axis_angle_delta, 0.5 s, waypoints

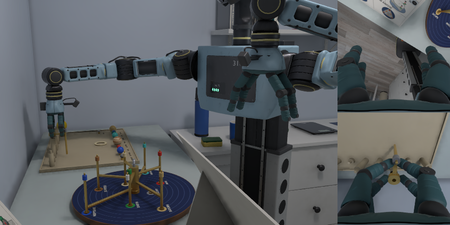R 459 -562 110, 0 0 -100, 50 87 0, 1, tips 19 -5 129, 19 12 131, -19 18 130, -19 -17 131. L 371 261 307, 0 0 -100, 0 -100 0, 112, tips 19 66 131, 19 -66 131, -19 -66 131, -19 66 131. Base. Camera 1007 615 448, -69 -70 -21, -71 70 0

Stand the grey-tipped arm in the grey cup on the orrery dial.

right position: 0.0 5.7 9.0; rotation: 0.97 -0.26 0.03 0.5; gripper: 0.0; thumb: 0.0 2.5 -1.8; index: 0.0 -4.2 -3.4; middle: 0.0 -4.1 -2.8; ring: 0.0 4.2 -3.0
left position: 0.0 0.1 0.0; rotation: -0.17 -0.94 0.28 0.1
base: 0.1 0.0 0.0
